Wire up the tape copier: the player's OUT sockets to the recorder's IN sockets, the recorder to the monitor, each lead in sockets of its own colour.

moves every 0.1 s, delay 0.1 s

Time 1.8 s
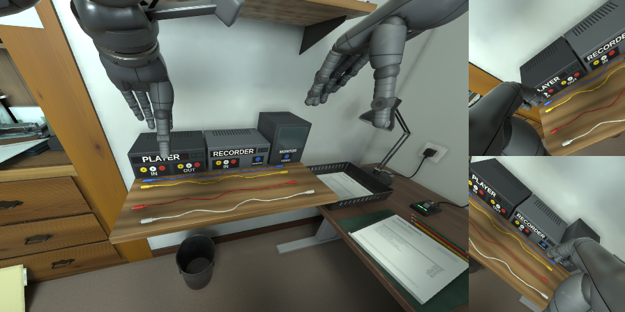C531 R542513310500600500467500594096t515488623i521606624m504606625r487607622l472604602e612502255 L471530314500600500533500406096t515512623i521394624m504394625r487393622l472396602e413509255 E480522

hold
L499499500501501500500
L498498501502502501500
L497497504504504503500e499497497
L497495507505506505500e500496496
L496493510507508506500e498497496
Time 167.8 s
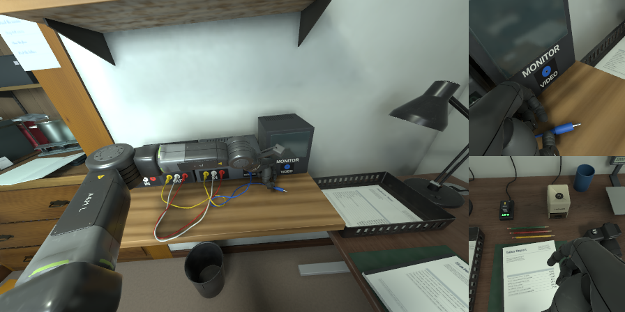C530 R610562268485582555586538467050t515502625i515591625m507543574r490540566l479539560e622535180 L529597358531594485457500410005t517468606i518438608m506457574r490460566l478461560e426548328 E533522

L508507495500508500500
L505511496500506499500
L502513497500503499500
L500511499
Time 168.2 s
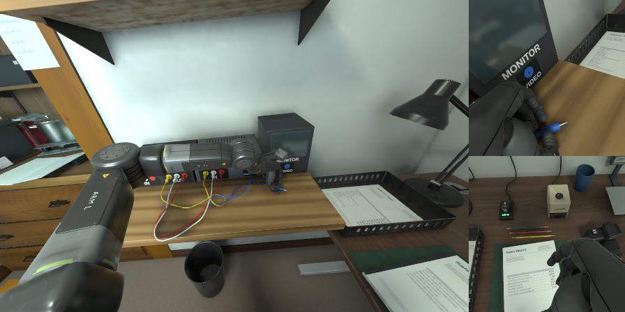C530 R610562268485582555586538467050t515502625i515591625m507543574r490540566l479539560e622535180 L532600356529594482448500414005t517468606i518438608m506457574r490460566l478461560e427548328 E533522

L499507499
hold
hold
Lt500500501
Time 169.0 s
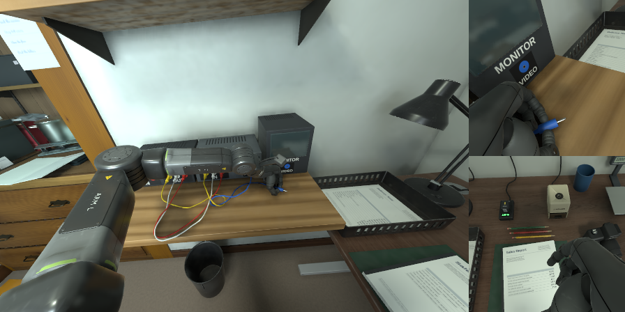C530 R610562268485582555586538467050t515502625i515591625m507543574r490540566l479539560e622535180 L532603356530594482448500415001t518465607i518441609m506457574r490460566l478461560e427550329 E533522

Lt500498498i501504497m500500499r500500499l501500499
Lt500494497i501507496m500500497r500500497l501500497
Lt501492496i502508496
Lm500500497r500500497l501500497
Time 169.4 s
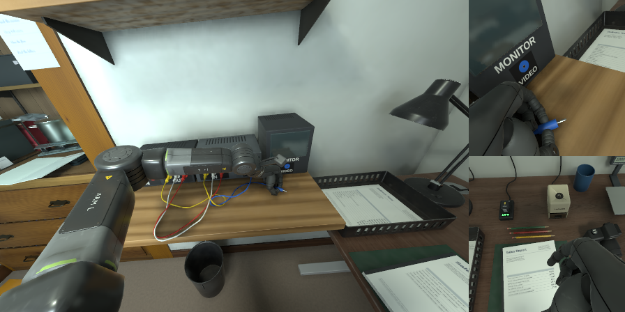C530 R610562268485582555586538467050t515502625i515591625m507543574r490540566l479539560e622535180 L532603356530594482448500415000t518465606i519443607m506457572r490460564l479461558e427550328 E533522

Lt501493497i501507497m500500497r500500497
Lt501496499i500504499m500500497r500500497l500500498
Lt500497499i500503499m500500497r500500497l500500498
Lm500500497r500500497l500500498
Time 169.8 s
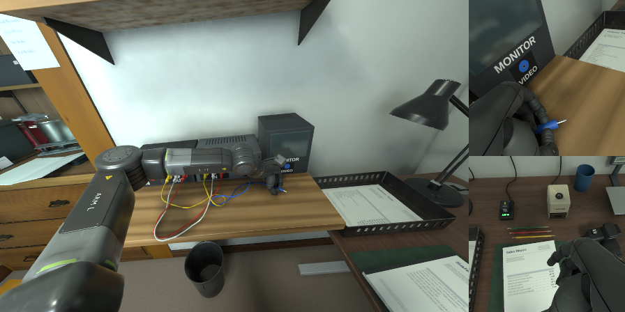C530 R610562268485582555586538467050t515502625i515591625m507543574r490540566l479539560e622535180 L532603356530594482448500415000t518465606i519443608m506457568r490460561l479461555e427550328 E533522

Lm500500497l500499498
Lt500496498i500504498m500499498r500499498
L500495499t501493497i501506497m500499498l500499499
L500490499l500499499
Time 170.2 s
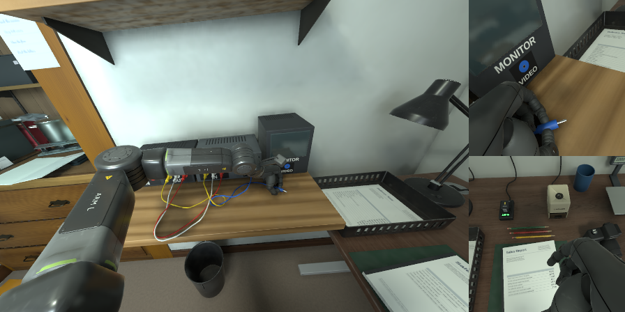C530 R610562268485582555586538467050t515502625i515591625m507543574r490540566l479539560e622535180 L532603356530594482448500415000t518465606i519443608m506456565r490460558l479460553e427550328 E533522

L500481498499497500500i501507497m500499498r499499499l500499499
L499477496498493500500t501493497l500499499
L500478495497490500500
L502483494496487500500r500499499
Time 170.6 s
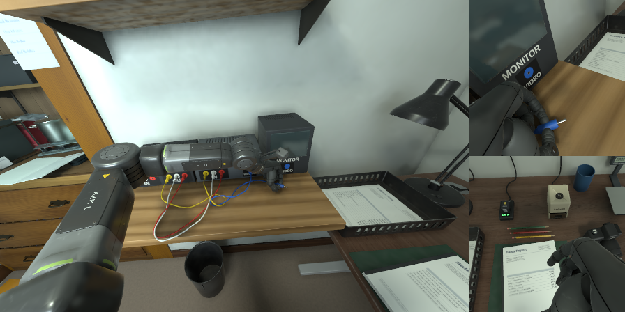C530 R610562268485582555586538467050t515502625i515591625m507543574r490540566l479539560e622535180 L532597355530594482452499412000t518464606i518443608m506455563r490459557l478458552e427547328 E533522

L503488494495484500500
L504490494494482500500
L503492494494481500500e513489501
L503492494494482500500e515489501
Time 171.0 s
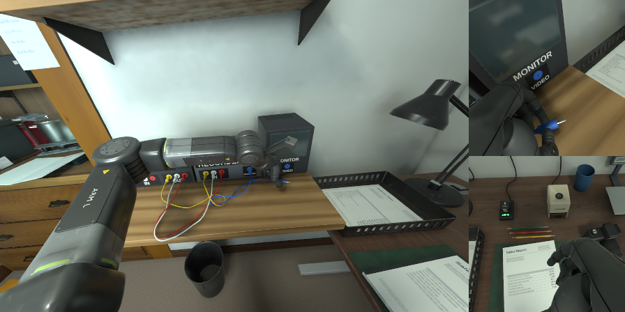C530 R610562268485582555586538467050t515502625i515591625m507543574r490540566l479539560e622535180 L534592353534592483472493404000t518464606i518443608m506455563r490458556l478458551e431544328 E533522

L503491494495482500500e516490501
L503492494494482500500e516491501
L503492495494482500500
L503495497494483500500
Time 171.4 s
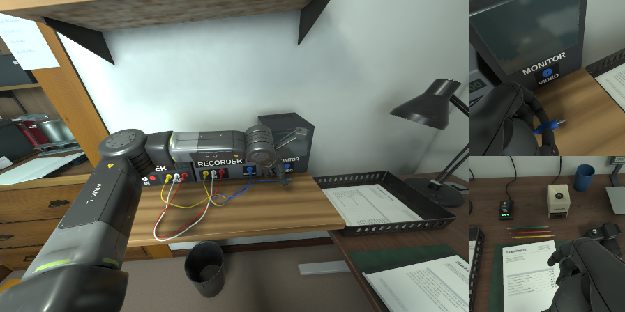C530 R610561268485582555586538467050t515502625i515591625m507543574r490540566l479539560e622535180 L535589351539591485497485401000t518464606i518443608m506455563r490458556l478458551e436539329 E533522

L503496499496485500500
L502497500496488500500
L501498501497490500500
L501500502497490500500
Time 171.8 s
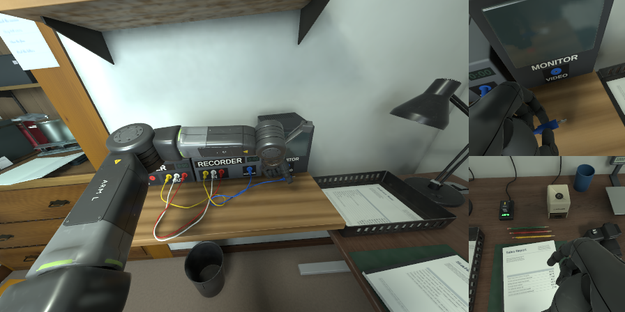C530 R610561268485582555586538467050t515502625i515591625m507543574r490540566l479539560e622534180 L537587351542590487520477405000t518464606i518443608m506455563r490458556l478458551e442537329 E533522

L501501502497490500500
L501501503497490500500
L501501504497490500500
L501502504497490500500
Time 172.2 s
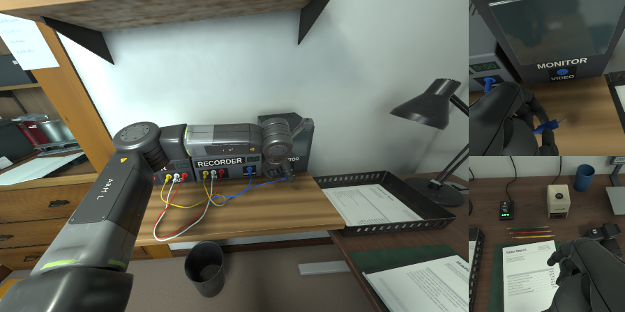C530 R610561268485582555586538467050t515502625i515591625m507543574r490540566l479539560e622534180 L538588352544589489532474409000t518464606i518443608m506455563r490458556l478458551e445537329 E533522

L501502505497490500500
L501502505497491500500
L502502504497491500500
L501502504497490500500
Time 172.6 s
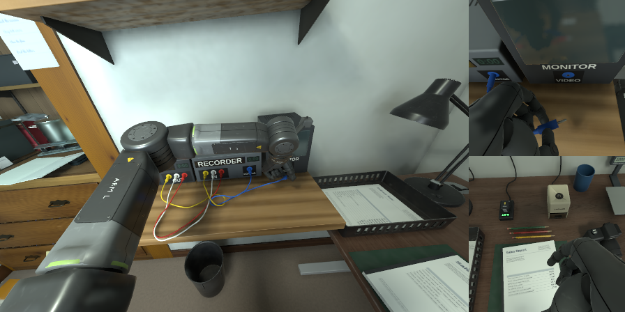C530 R610561268485582555586538467050t515502625i515591625m507543574r490540566l479539560e622534180 L539589354545589491544470415000t518464606i518443608m506455563r490458556l478458551e449537329 E533522

L501501504497490500500
L501501505497490499500
L501501504497490499500
L501502504497491500500
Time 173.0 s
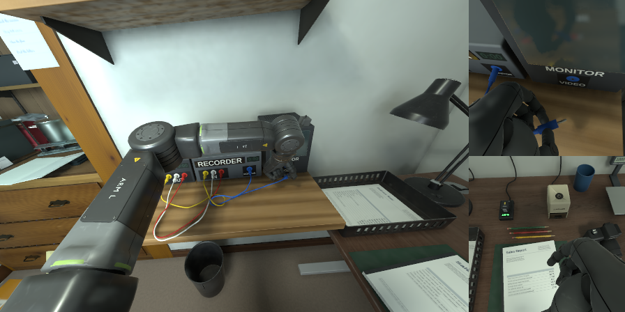C530 R610561268485582555586538467050t515502625i515591625m507543574r490540566l479539560e622535180 L540590357546588494556465425000t518464606i518443608m506455563r490458556l478458551e454538329 E533522

L501502504498491500500
L501501503498492500500
L500500501
hold
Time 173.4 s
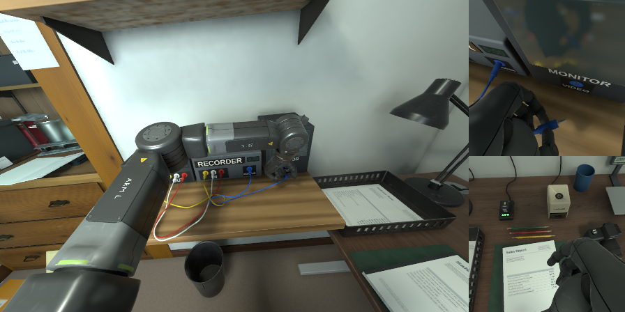C530 R610561268485582555586538467050t515502625i515591625m507543574r490540566l479539560e622534180 L540591358547588497564463433000t518464606i518443608m506455563r490458556l478458551e456538329 E533522

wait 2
L499499500
hold
L500499500500497500500
L500499501500493500500
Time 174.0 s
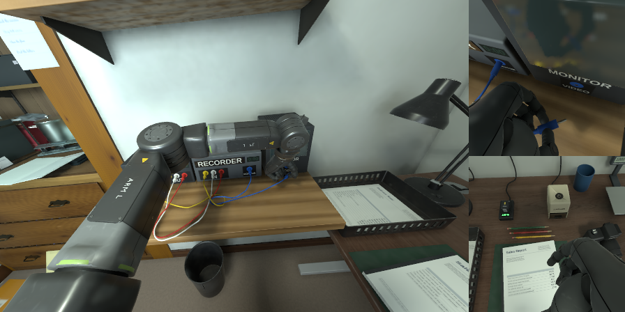C530 R610561268485582555586538467050t515502625i515591625m507543574r490540566l479539560e622535180 L540591358547588497565463434000t518464606i518443608m506455563r490458556l478458551e457538329 E533522

L501500502500489499500
L501501503501486499500
L502501503501485499500
L502500503501484500500
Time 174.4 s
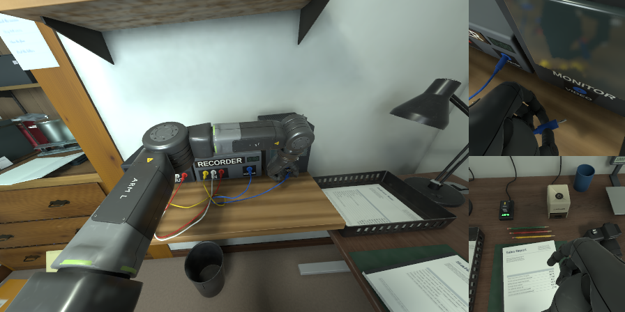C530 R610561268485582555586538467050t515502625i515591625m507543574r490540566l479539560e622534180 L541592360547588505575463445000t518464606i518443608m506455563r490458556l478458551e460538329 E533522

L502500503501484500500
L502500504501484499500e516499497
L503501504500484499500e517498496
L503500505500483500500
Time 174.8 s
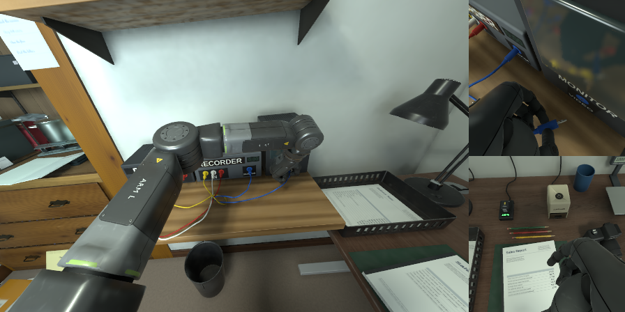C530 R610562268485582555586538467050t515502625i515591625m507543574r490540566l479539560e622535180 L543593362545587518586463465000t518464606i518443608m506455563r490458556l478458551e467538328 E533522

L503501505500484500500
L503501505500484500500
L502501505500485500500
L502500505500487500500
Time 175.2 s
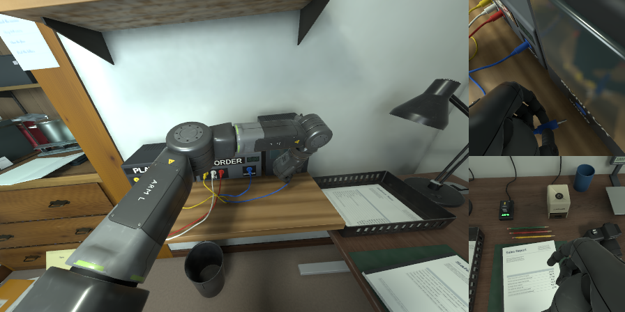C530 R610562268485582555586538467050t515502625i515591625m507543574r490540566l479539560e622535180 L544593364540588526591463483000t518464606i518443608m506455563r490458556l478458551e473539326 E533522

L502500506500488500500
L502500506500488500500
L502500505501489499500
L502500504501490499500
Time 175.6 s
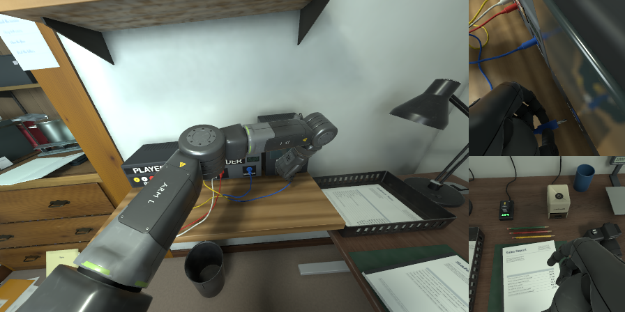C530 R610562268485582555586538467050t515502625i515591625m507543574r490540566l479539560e622535180 L545594367535588533593463500000t518464606i518443608m506455563r490458556l478458551e479540324 E533522

L501500503500493500500
hold
hold
hold
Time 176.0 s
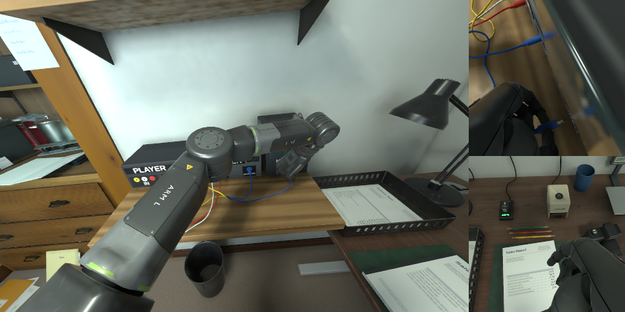C530 R610562268485582555586538467050t515502625i515591625m507543574r490540566l479539560e622535180 L546594368532588536593463507000t518464606i518443608m506455563r490458556l478458551e483541323 E533522

hold
hold
L498498501
hold
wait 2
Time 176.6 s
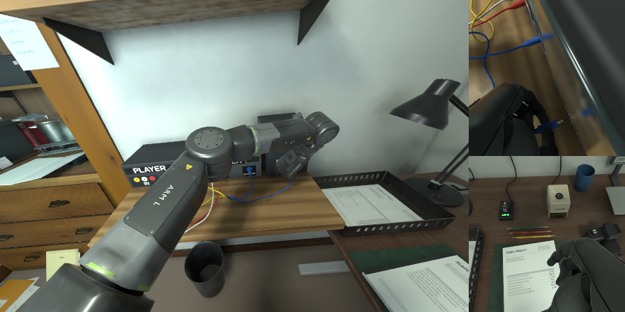C530 R610562268485582555586538467050t515502625i515591625m507543574r490540566l479539560e622535180 L546594369532588536593463507000t518464606i518443608m506455563r490458556l478458551e483541323 E533522

L498499502
L498499505
L498500507
L498500507
L498499507
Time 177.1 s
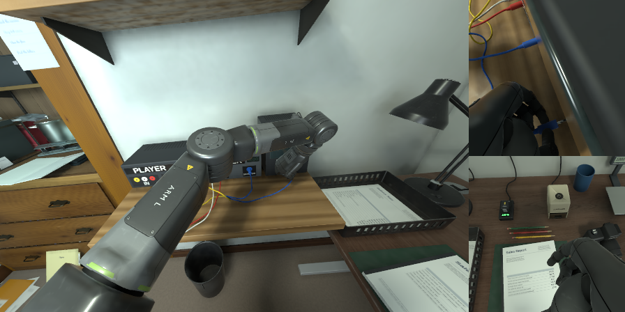C530 R610562268485582555586538467050t515502625i515591625m507543574r490540566l479539560e622535180 L546594371532588536593463507000t518464606i518443608m506455563r490458556l478458551e484542323 E533522

L497499508501500499500
Lt503491495i502509495r500499499
Lt503489494i502510494
L498499502500499500500t503488493i502512493
